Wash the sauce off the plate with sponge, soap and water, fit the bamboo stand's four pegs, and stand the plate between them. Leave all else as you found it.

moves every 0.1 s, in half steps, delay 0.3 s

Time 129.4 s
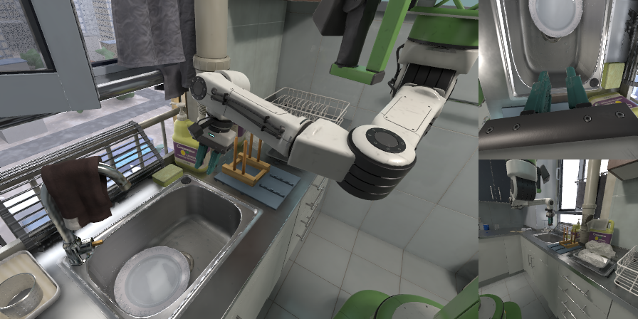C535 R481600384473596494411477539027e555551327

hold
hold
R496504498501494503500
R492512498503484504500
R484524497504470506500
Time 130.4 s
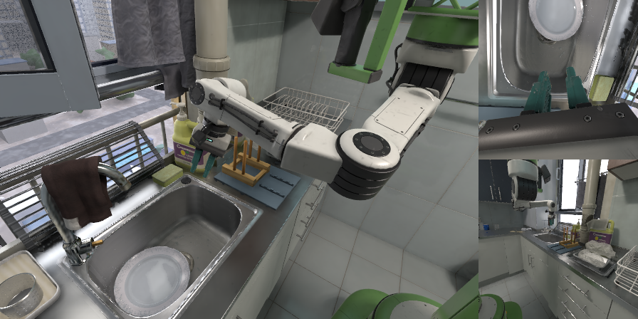C535 R477606384469595490406471515027e553555331

R468554492505442513500
R474558490505448513500
R475576486503452512500
R476592485499456511500
R478604481498460510500
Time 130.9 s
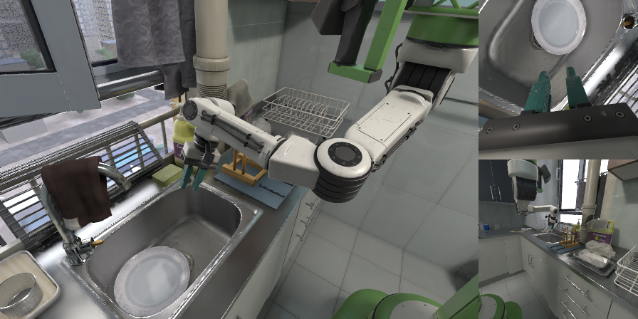C535 R468619382466591477416460464027e549564338

R481606480498466510500e491548542
R482604481497468507500e490542544
R484594482497472507500e490538546
R490568489497480505500
R494540493498488504500
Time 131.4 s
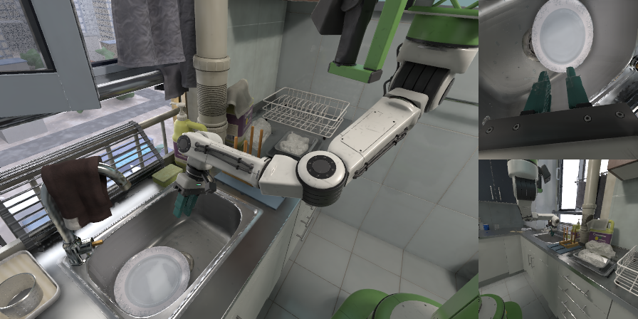C535 R462645378469588465439453437027e547577348

R497518496
hold
hold
hold
hold
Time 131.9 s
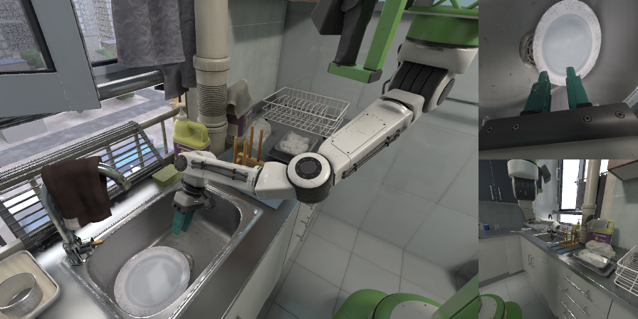C535 R460658375471587459449450430027e545583357

hold
R500498500
hold
hold
hold
